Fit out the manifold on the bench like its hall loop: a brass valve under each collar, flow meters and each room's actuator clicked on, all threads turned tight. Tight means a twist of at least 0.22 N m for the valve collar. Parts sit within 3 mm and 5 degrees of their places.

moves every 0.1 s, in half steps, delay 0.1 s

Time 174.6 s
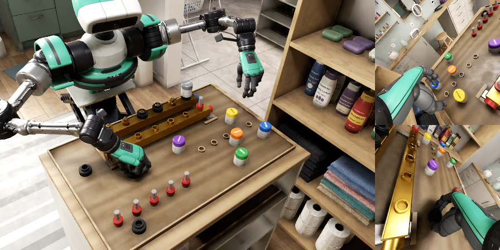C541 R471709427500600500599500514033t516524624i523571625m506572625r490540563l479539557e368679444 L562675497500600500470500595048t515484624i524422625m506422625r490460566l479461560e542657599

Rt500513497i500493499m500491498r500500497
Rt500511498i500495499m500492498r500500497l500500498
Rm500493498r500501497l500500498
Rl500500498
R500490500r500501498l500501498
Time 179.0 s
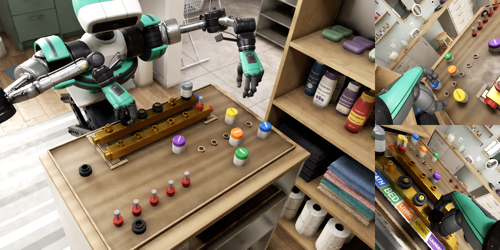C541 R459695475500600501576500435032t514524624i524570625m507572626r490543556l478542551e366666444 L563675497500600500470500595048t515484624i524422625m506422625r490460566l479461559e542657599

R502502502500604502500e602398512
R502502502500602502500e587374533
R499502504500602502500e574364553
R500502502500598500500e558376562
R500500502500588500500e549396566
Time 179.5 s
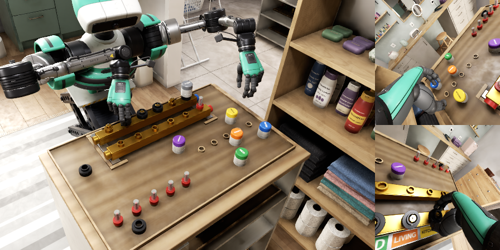C541 R459695474500600500498500400032t514525624i524571625m507573626r490543556l478542551e389643448 L562676497500600500470500595048t515484624i524422625m506422625r490460566l479461559e542657599

R499500504500564500500t501507498i499496499m500494498e533426554
R499500504502532500500t499500500i500499500m500499500e515456536
R499502504502510500500t500499500i500501500m500501500
Rt500498500i500501500m500501500
R499502504t500498500i500502500m500502500
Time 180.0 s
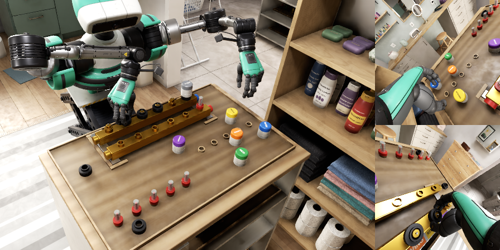C541 R459695474500600500462500408035t514523624i524573625m507575626r490543556l478542551e397628458 L562675497500600500470500595048t515484624i524422625m506422625r490460566l479461559e542657599

Rt500497500i500502500m500502500
Rt500494500i499505500m499504499r500498504l500499503
Ri499506500r500499503
Rt501496500i500504500m500501499r500498507l501498506
R500502500500486500500i500499500m500499500r500500504
R498502500500456500500i500498500r500500504l500500503e465502492
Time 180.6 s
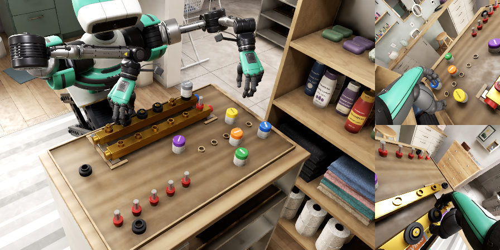C541 R459695475500600500462500407047t514517624i524580625m506579625r490542560l478540554e397628458 L562675497500600500470500595048t515484624i524422625m506422625r490460566l479461559e542657599

R498502500500422500500r500500502l500500502
R496502499500398500500t500499500r500500502e407522476
R496502499500386500500
R498502502500382500500r500499501l501500501
R498502502500380500500r500499501e374576479
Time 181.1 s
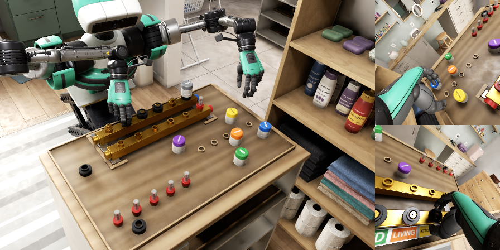C541 R459695475499600501527501404047t515516624i524578625m506578625r490541564l478539558e380633453 L562675497500600500470500595048t515484624i524422625m506422625r490460566l479461559e542657599

R496504499500380500500
R497502497500382498500r500500501
R497502497500386498500r500500501e421568505
R498502498500388498500
R500502498500390498500
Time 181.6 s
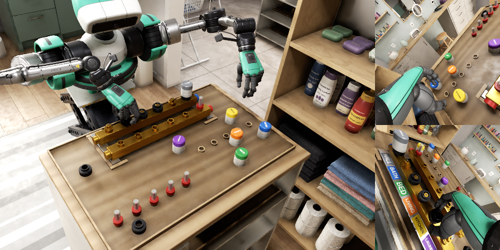C541 R458695475498600499596501473047t515516624i524578625m506578625r490541566l479539559e355652451 L562675497500600500470500595048t515484624i524422625m506422625r490460566l479461560e542657599

R500502498502390498500
R498504498502386500500
R500504498502382500500
R500502498500380500500
R502502498500378500500
